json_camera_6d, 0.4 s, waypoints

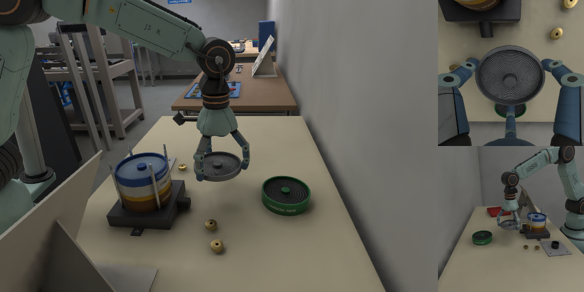R -2 42 615, 3 89 46, 61 -38 69, 114, tips 0 -67 148, 56 31 147, -56 31 147. Base. Camera 431, -5 -88 -47
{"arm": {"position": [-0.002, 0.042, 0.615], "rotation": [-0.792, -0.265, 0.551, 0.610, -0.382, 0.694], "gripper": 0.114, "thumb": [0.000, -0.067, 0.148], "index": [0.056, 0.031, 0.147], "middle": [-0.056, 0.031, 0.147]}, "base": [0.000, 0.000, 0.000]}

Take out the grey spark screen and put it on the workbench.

{"arm": {"position": [0.003, 0.111, 0.651], "rotation": [-0.791, -0.259, 0.554, 0.611, -0.389, 0.690], "gripper": 0.099, "thumb": [0.000, -0.056, 0.149], "index": [0.037, 0.022, 0.147], "middle": [-0.037, 0.022, 0.148]}, "base": [0.000, 0.000, 0.000]}
